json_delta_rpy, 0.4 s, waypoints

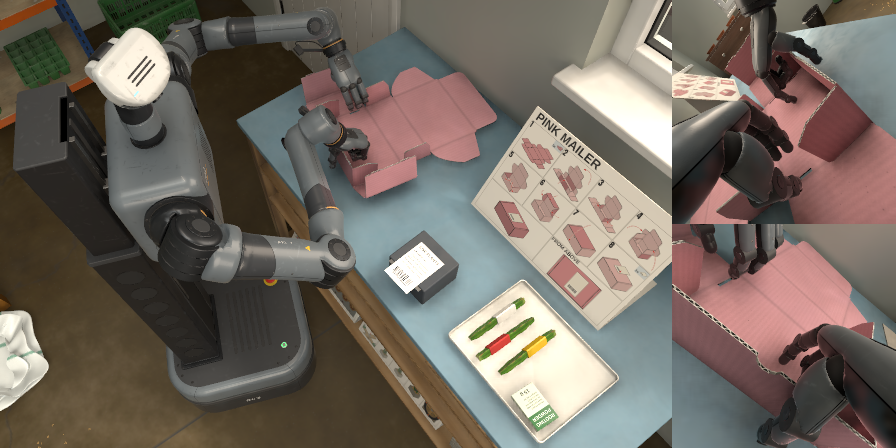R 452 152 24, -14 -2 -99, 96 24 -14, 50, tips 16 0 123, 27 89 125, 6 44 74, -13 40 65. L 501 324 53, 17 -7 -98, -16 98 -10, 29, tips 17 -24 124, 26 -70 125, 6 -70 125, -15 -70 121. Base. Camera 280 -788 1288, 6 51 -86, 97 -24 -7

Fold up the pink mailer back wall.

{"right": {"position": {"x": -0.4, "y": -2.6, "z": -13.8}, "rotation": {"roll": -1.5, "pitch": 2.1, "yaw": -0.4}, "grip": 0.51, "thumb": {"thumb_x": 0.5, "thumb_y": 1.3, "thumb_z": 0.3}, "index": {"index_x": 0.4, "index_y": 1.0, "index_z": 0.9}, "middle": {"middle_x": 0.0, "middle_y": 0.0, "middle_z": 0.1}, "ring": {"ring_x": 0.0, "ring_y": 0.0, "ring_z": 0.1}}, "left": {"position": {"x": 11.0, "y": 2.4, "z": 8.5}, "rotation": {"roll": -0.6, "pitch": 15.0, "yaw": 0.3}, "thumb": {"thumb_x": 0.0, "thumb_y": 0.4, "thumb_z": 0.2}, "index": {"index_x": -0.4, "index_y": -0.1, "index_z": 0.0}, "middle": {"middle_x": 0.0, "middle_y": -0.1, "middle_z": 0.0}, "ring": {"ring_x": -0.5, "ring_y": -0.2, "ring_z": 0.0}}, "base": {"forward": -0.1, "left": 0.0, "turn_left": 0.0}}
